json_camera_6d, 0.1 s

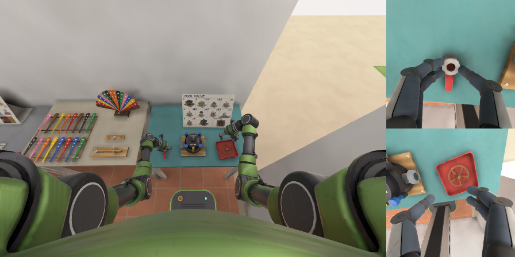R 240 72 923, 0 50 87, 100 7 -4, 60, tips 0 -39 145, 12 38 147, -12 38 147. L -227 166 1059, -2 39 92, 100 0 2, 24, tips 0 23 145, 12 -20 146, -12 -16 145. Base. Head 0 60. Camera 1819, 0 -50 -87
{"right": {"position": [0.240, 0.072, 0.923], "rotation": [0.079, -0.864, 0.497, 0.997, 0.068, -0.040], "gripper": 0.060, "thumb": [0.000, -0.039, 0.145], "index": [0.012, 0.038, 0.147], "middle": [-0.012, 0.038, 0.147]}, "left": {"position": [-0.227, 0.166, 1.059], "rotation": [-0.008, -0.919, 0.394, 1.000, 0.000, 0.021], "gripper": 0.024, "thumb": [0.000, 0.023, 0.145], "index": [0.012, -0.020, 0.146], "middle": [-0.012, -0.016, 0.145]}, "base": [0.000, 0.000, 0.000], "head": [-0.001, 1.048]}

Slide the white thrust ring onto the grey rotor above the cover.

{"right": {"position": [0.240, 0.072, 0.923], "rotation": [0.079, -0.864, 0.497, 0.997, 0.068, -0.040], "gripper": 0.060, "thumb": [0.000, -0.038, 0.145], "index": [0.012, 0.039, 0.146], "middle": [-0.012, 0.039, 0.147]}, "left": {"position": [-0.217, 0.151, 1.036], "rotation": [-0.008, -0.915, 0.403, 1.000, 0.000, 0.021], "gripper": 0.009, "thumb": [0.000, 0.014, 0.142], "index": [0.012, -0.011, 0.143], "middle": [-0.012, -0.010, 0.144]}, "base": [0.000, 0.000, 0.000], "head": [-0.004, 1.049]}
